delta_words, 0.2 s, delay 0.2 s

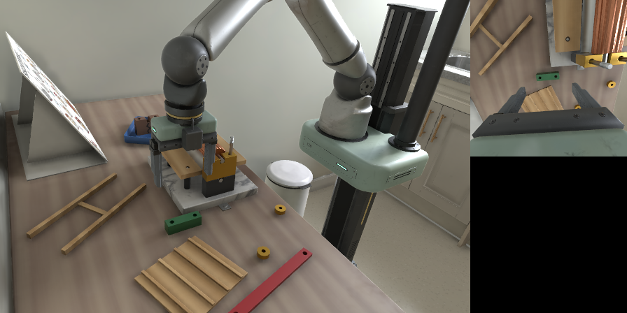R -71 374 560, 0 100 0, 86 0 51, 94. Base. Camera 506, 4 50 86, 100 -8 0

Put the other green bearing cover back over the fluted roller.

R right 1 down 70 near 8 tipaway 0 B500500500
